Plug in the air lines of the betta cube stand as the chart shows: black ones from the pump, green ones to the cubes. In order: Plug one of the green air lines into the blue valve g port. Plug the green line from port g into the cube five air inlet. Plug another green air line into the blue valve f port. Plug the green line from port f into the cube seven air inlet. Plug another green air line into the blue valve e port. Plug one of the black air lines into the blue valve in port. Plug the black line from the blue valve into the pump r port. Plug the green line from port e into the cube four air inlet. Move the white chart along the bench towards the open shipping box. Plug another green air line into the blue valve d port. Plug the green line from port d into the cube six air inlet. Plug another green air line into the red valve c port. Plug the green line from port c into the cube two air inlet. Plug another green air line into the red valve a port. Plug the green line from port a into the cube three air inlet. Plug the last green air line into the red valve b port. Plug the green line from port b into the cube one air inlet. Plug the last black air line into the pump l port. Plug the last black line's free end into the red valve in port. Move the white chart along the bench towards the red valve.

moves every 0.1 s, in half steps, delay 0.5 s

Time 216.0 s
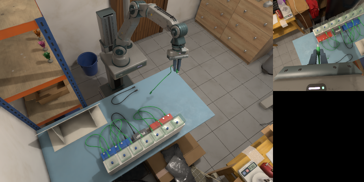C558 R562699415508591460402500480011e504660508

hold
hold
hold
hold
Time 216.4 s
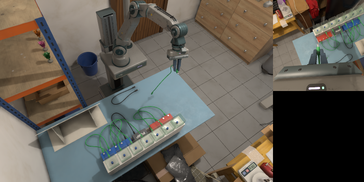C558 R562699415508591460402500480011e504660508

hold
hold
hold
hold
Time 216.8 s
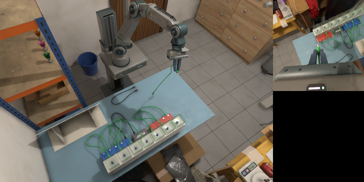C558 R562699415508591460402500480011e504660508

hold
hold
hold
hold
